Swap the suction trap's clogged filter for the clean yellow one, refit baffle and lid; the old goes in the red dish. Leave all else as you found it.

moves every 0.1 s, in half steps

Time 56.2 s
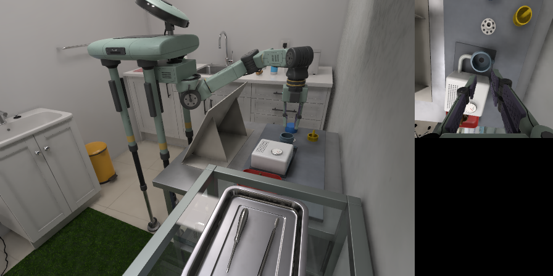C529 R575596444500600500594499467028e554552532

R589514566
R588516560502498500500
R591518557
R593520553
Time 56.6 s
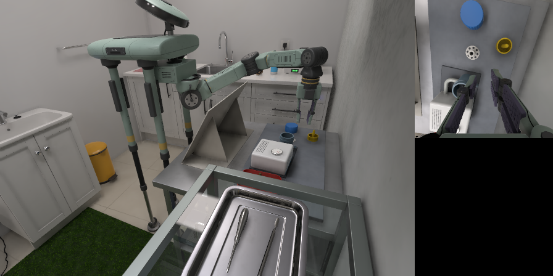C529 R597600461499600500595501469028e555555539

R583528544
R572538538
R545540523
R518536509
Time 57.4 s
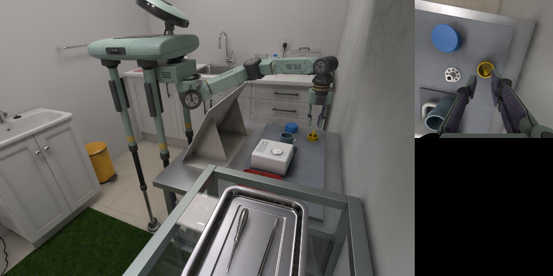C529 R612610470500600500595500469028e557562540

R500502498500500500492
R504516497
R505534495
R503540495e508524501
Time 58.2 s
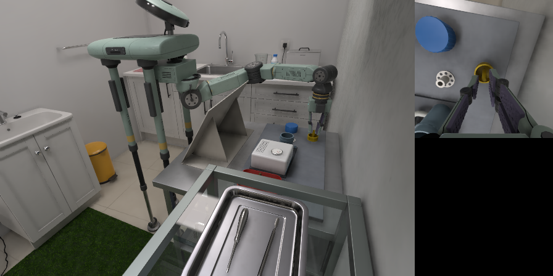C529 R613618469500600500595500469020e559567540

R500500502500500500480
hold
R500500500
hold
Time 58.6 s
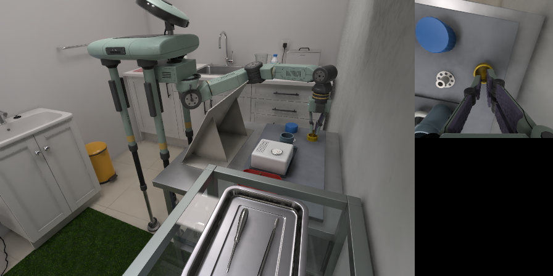C529 R613618469500600500595500469009e559567540

hold
hold
hold
hold
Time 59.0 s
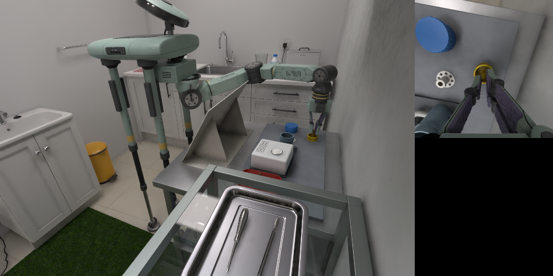C529 R613618469500600500595500469009e559567540

R500482500
R500462500
R500440500
R498424498
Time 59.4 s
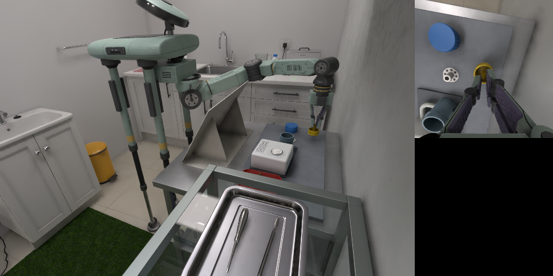C529 R613608469500600500595500469009e558563539

R491412495
R480416489
R453440476
R427472464
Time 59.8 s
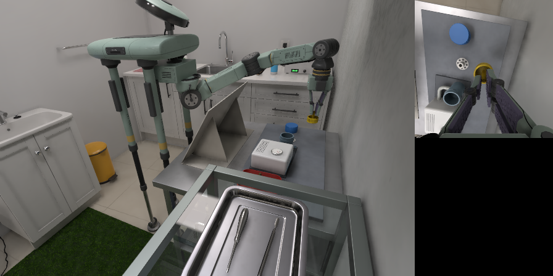C529 R606593465500600500595500469009e555555536

R413492458
R412500459
R412502459
R413504458
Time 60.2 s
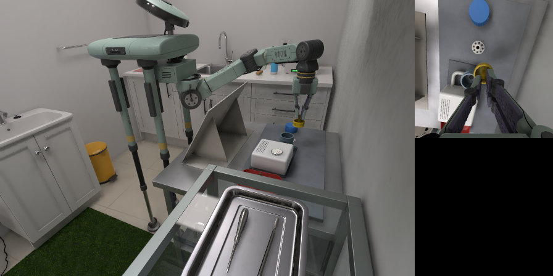C529 R587593455501600500595499469009e553551537

R422506463
R436510469
R462520480
R486526492
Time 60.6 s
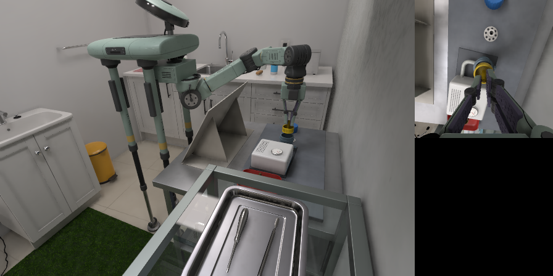C529 R575596449500600500595500469009e553550535

R498520498
R500506500
hold
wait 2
R500504502
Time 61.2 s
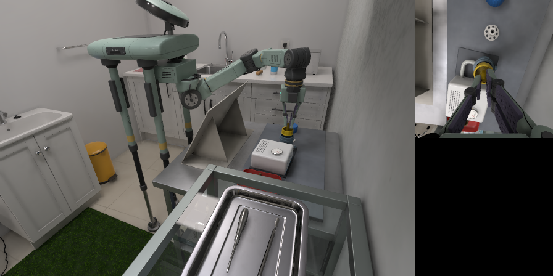C529 R575598449500600500595500469009e553551536

R500510502
R500512500
R500512500
R500512500
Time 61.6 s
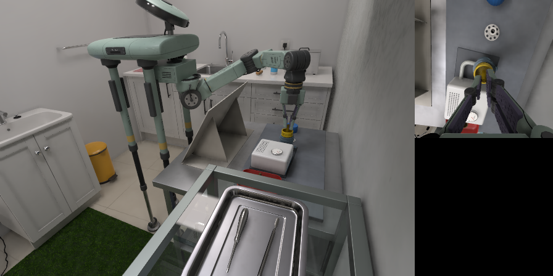C529 R575600449500600500595500469009e554552536

R500510500e504510501
R500510500e504512501
R500510500
R500512500
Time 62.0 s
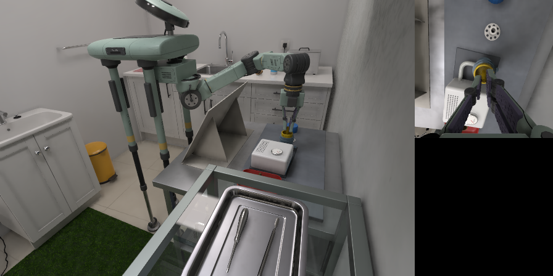C529 R575602450500600500595500469009e555554536

R500512500
R500510500
R500510500
R500510500
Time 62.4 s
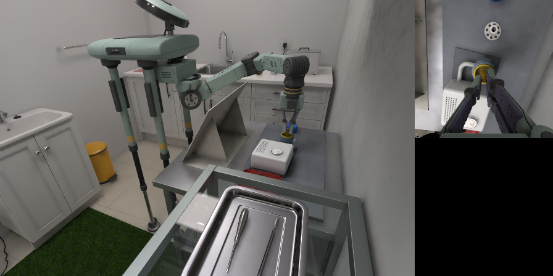C529 R575605449500600500595500469009e555555537

R500512500
R500512500
R500510500
R500510500
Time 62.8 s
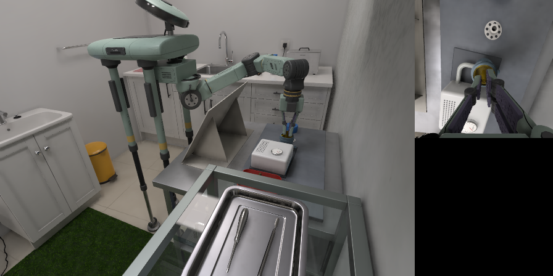C529 R575607449500600500595500469009e555556537

R500510500
R500506500
hold
hold
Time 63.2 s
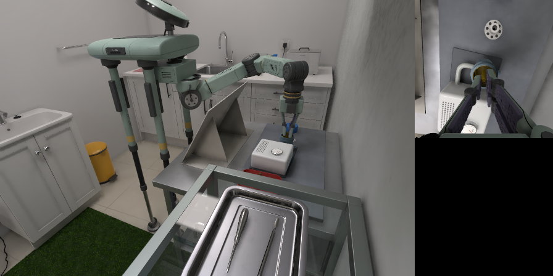C529 R575608449500600500595500469009e556556537

R500500500500500500515
hold
hold
hold
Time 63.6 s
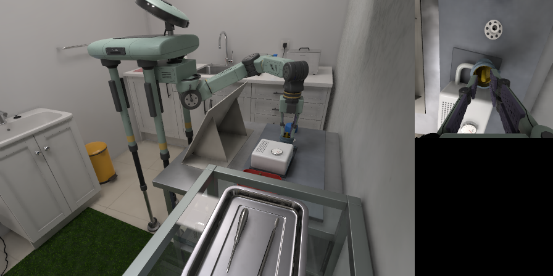C529 R575608449500600500595500469023e556556537

hold
hold
R500492500
R500478500
R505466507
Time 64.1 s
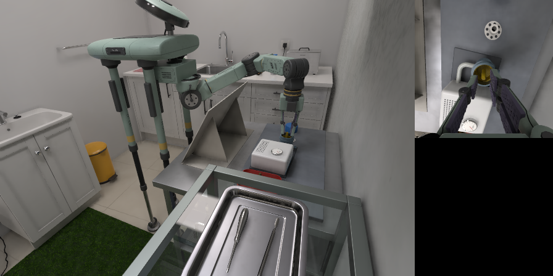C529 R575605450500600500595500469024e555555537

R514462520
R526472542500500500510
R539492562
R547510573
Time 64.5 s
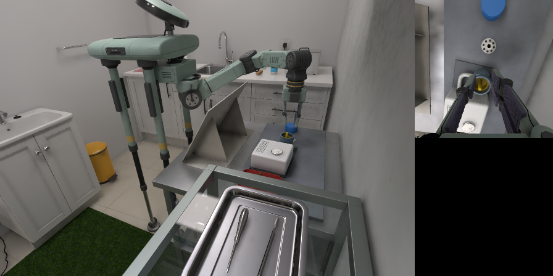C529 R580601458500600500595500469030e554553543

R548524575
R537540561
R523556541
R511558518e508532521
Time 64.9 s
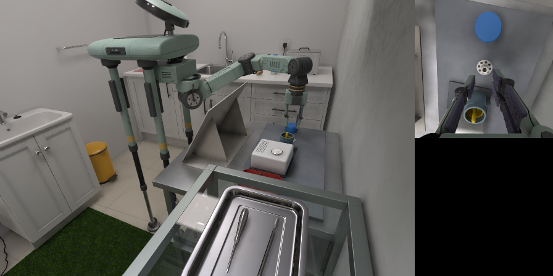C529 R588611472500600500595500469034e553558554

R505544505
R500528500
hold
hold
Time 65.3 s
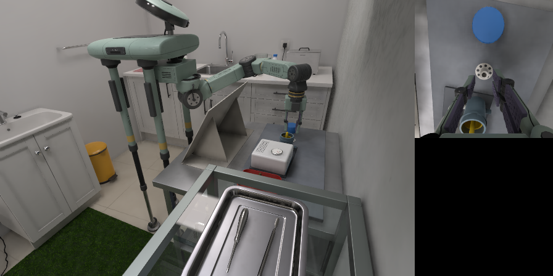C529 R589616472500600500595500469034e554562555

hold
R500516502500500500494
R500532502
R500538500
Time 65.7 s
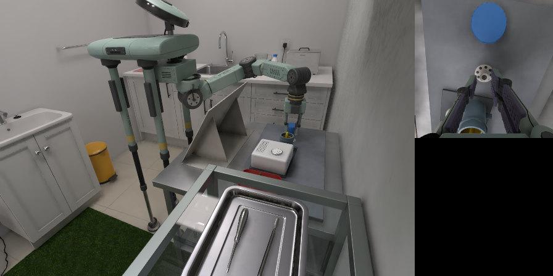C529 R589619472500600500595500469028e555563556

R500534500
R500520500
hold
hold
R500500500500500500472
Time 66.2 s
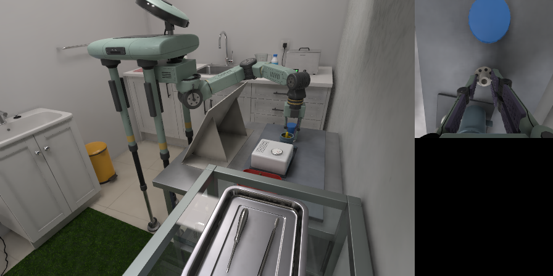C529 R589624472500600500595500469028e555565556

hold
hold
hold
hold
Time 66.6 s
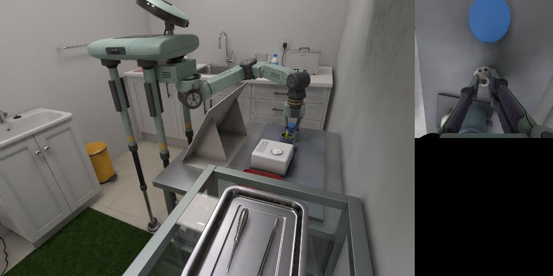C529 R589624472500600500595500469018e555565556

hold
hold
hold
R500480500
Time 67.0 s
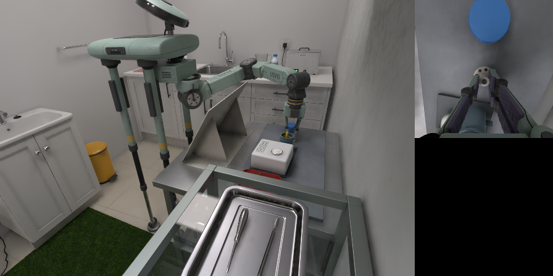C529 R589624472500600500595500469017e555565556

R500458500
R498434500
R498416500
R494404491
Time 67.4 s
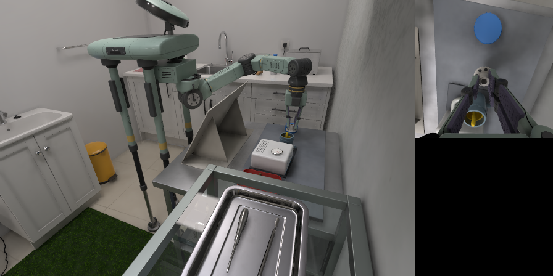C529 R588611472500600500595500469017e553559555

R486408478
R469438451
R455472427e504486442
R451494419e507496438
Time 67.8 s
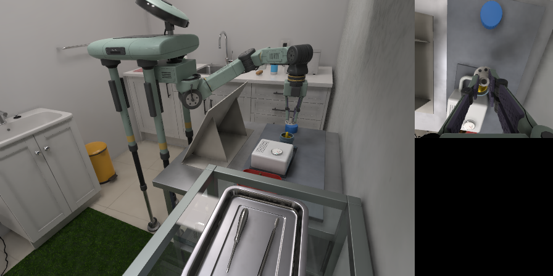C529 R581596460500600500595500469017e553552545

R455504429
R467514453
R486522478
R496516490
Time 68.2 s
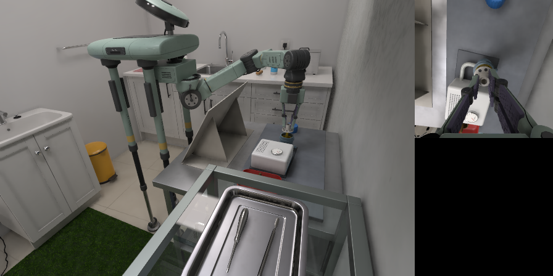C529 R576599451500600500595500469017e554552537

R500506498
hold
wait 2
R500504500
R500508500
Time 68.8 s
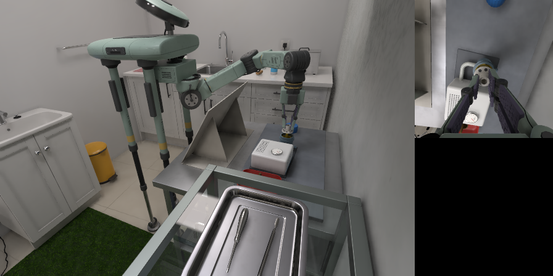C529 R576600450500600500595500469017e554552537

R500510500
R500510500
R500510500
R500510500
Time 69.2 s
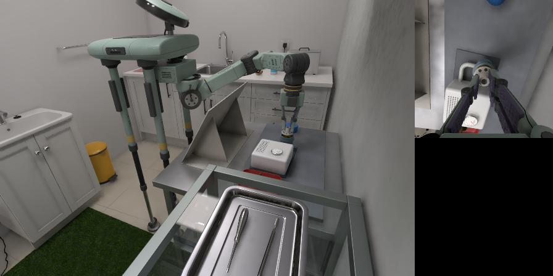C529 R575602450500600500595500469017e554553537

R500510500
R500510500
R500510500
R500510500
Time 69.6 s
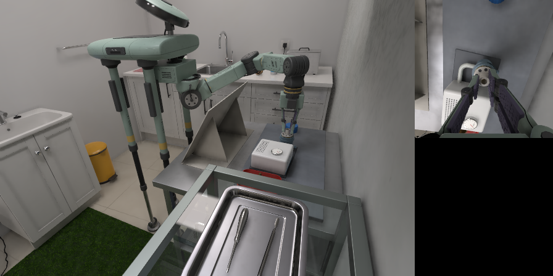C529 R575604450500600500595500469017e555554538

R500510500
R500510500
R500510500
R500510500
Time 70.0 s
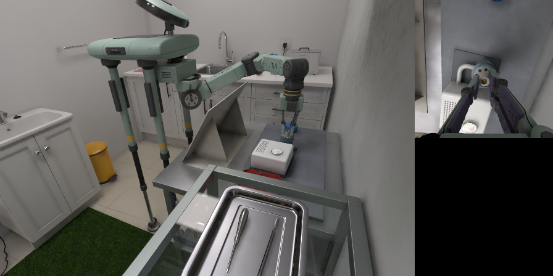C529 R575607450500600500595500469017e555555538

R500510500
R500508500
R500504500
R500502500
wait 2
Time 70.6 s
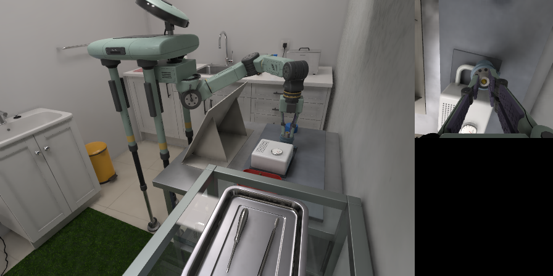C529 R576608450500600500595500469017e555556538

R500502500500500500512
hold
hold
hold
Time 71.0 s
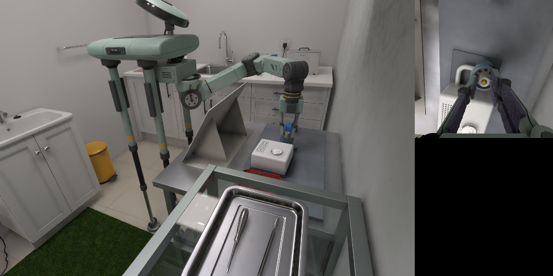C529 R576609450500600500595500469029e555556538

hold
hold
R500488500
R500470500
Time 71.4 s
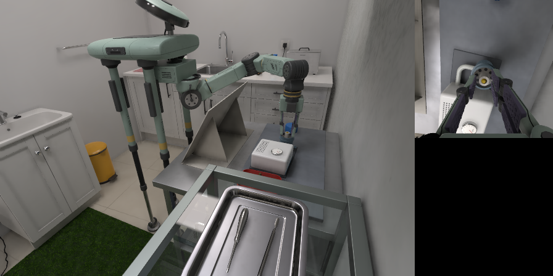C529 R576608450500600500595500469029e555555538

R507462515
R521468541
R536482567500500500540
R547494585500500500540e494510568
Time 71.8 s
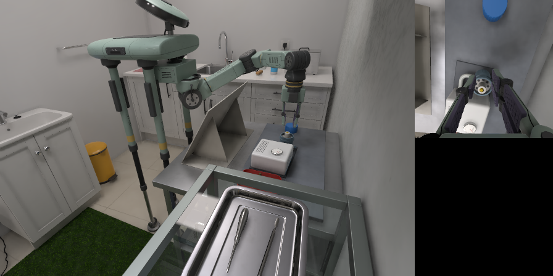C529 R581601461500600500595500469033e553553544

R551502593500500500540
R551504597500500500540
R551506597502500500537
R552508597
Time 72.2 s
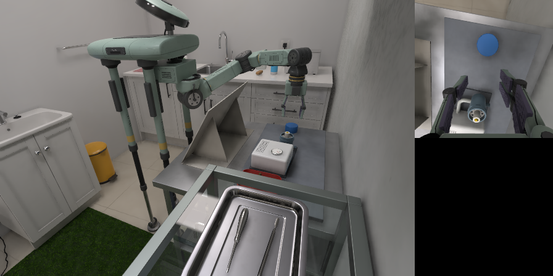C529 R592602483500600500595500469067e550556560

R545524583
R536550565500500500500
R521562539
R509552515
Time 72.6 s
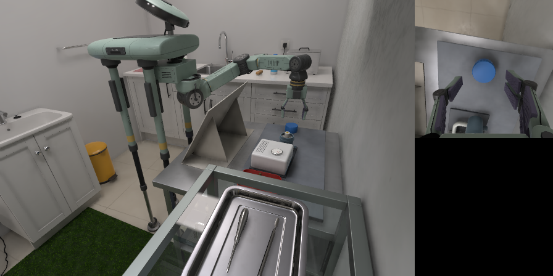C529 R598612495500600500595500469082e548561570

R503534504
R500512500
hold
hold
hold
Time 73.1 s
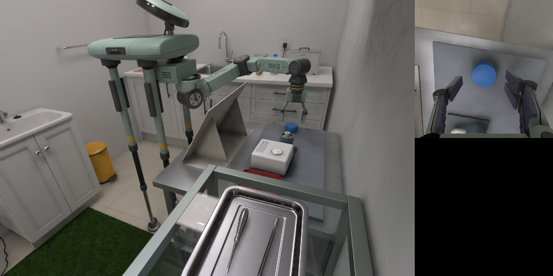C529 R598615495500600500595500469082e548563570

R498514498500500500490
R498530498
R498540500e507526505
R498542500
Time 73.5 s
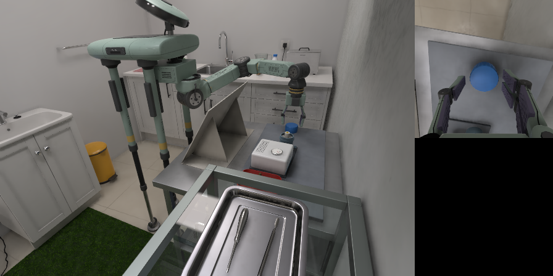C529 R598621495500600500595500469072e549566571

R500538500
R500530500
R500518500
hold
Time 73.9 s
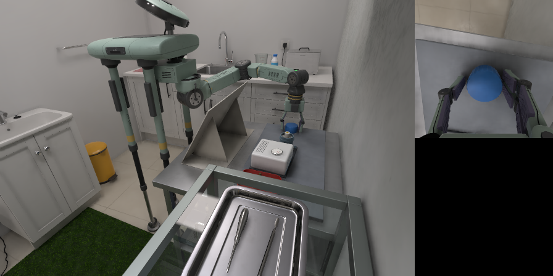C529 R598627495500600500595500469072e550569572

hold
R500498500500500500460
R500500500500500500460
R500500500500500500460
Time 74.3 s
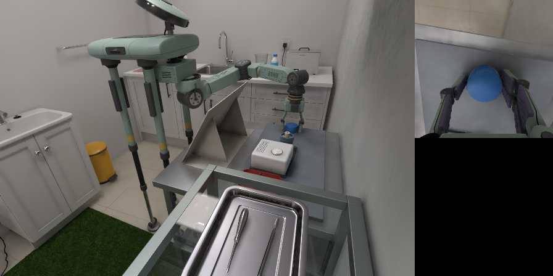C529 R598627495500600500595500469064e550569572

R500500500500500500460
R500500500500500500460
R500500500500500500490
R500500500500500500490
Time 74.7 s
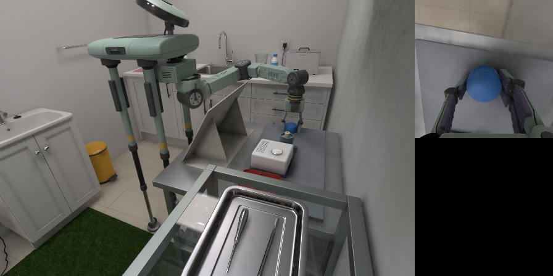C529 R598627495500600500595500469058e550569572

R500500500500500500490
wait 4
R500480500
R500458500
R500434500
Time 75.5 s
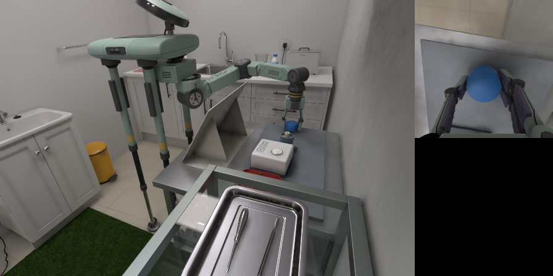C529 R598624495500600500595500469058e549567571

R500416498
R494404487
R485410470
R470440442
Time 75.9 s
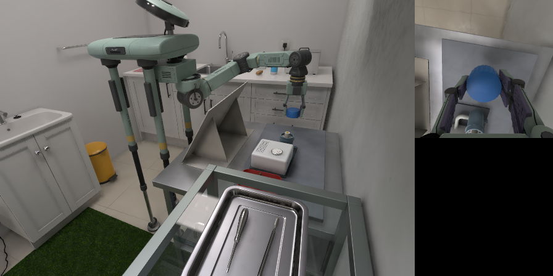C529 R596603492500600500595500469058e548557567

R458474420
R451494407
R451500409e518496438
R452502409
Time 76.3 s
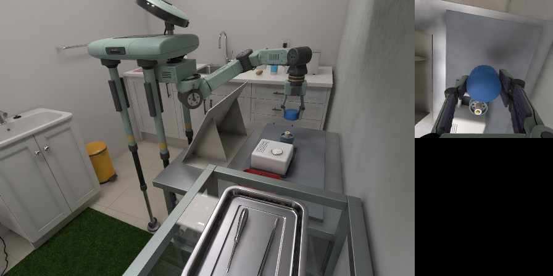C529 R586600473500600501595500469058e551554554

R452504409
R455504415
R461504426
R475514452
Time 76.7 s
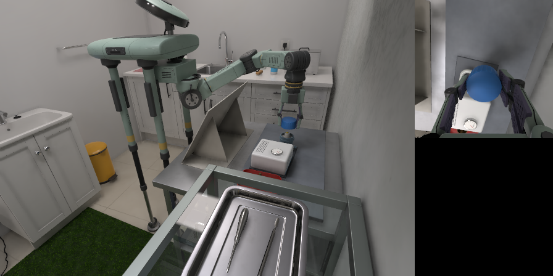C529 R578601455500600500595500469058e554553540

R488522478
R497516492
R500506500
hold
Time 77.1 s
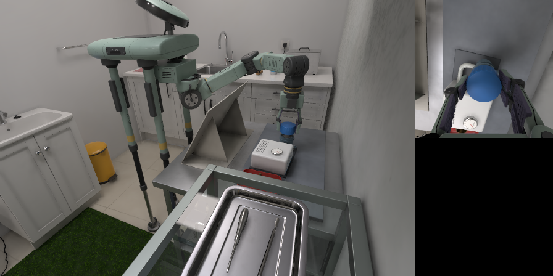C529 R576604451500600500595500469058e554554538

R500500500
hold
R500504500
R500510500
R500512500
